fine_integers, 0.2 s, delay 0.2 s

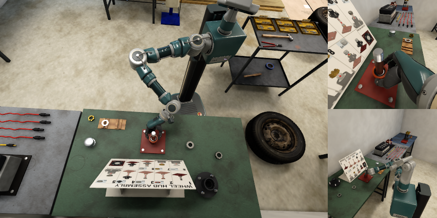R 476 -494 73, 57 -12 -82, -23 -97 -1, 31, tips 16 15 125, 15 77 125, 6 45 63, -10 43 56, -22 42 51. Base. Camera 739 -552 964, -43 16 -89, 22 97 7
47635,-49379,7251,29167,-3400,9311,3143,1597,1450,12460,1516,7700,12547,628,4488,6293,-1037,4290,5571,-2189,4160,5104,0,0,0

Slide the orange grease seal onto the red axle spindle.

47649,-49352,7964,29163,-3401,9326,3738,1491,1158,12460,1514,8234,12543,628,4388,6793,-1037,4190,5771,-2189,4160,5404,4,0,0
